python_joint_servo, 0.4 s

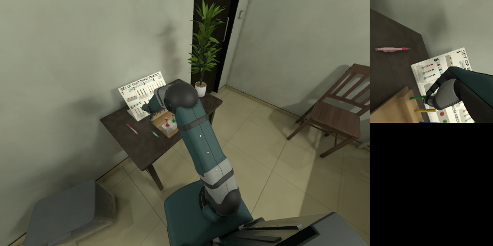R joints -15 39 96 -4 -33, 710 169 99, 35 -25 -90, 75 66 11, 0, tips 15 38 124, 16 55 126, 6 43 71. Torso joints 529. Base. Camera 14 148 728, 62 -21 -75, -32 -95 0
arm.servo_j([-0.263, 0.674, 1.681, -0.074, -0.583])
arm.gripper.move(0.000)
arm.move_thumb(0.015, 0.038, 0.124)
arm.move_index(0.016, 0.055, 0.126)
arm.move_middle(0.006, 0.043, 0.071)
torso.move(0.529)
base.move(0.000, 0.000, 0.000)

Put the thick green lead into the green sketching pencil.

arm.servo_j([-0.264, 0.663, 1.680, -0.062, -0.583])
arm.move_thumb(0.015, 0.043, 0.123)
arm.move_index(0.017, 0.050, 0.124)
arm.move_middle(0.006, 0.043, 0.069)
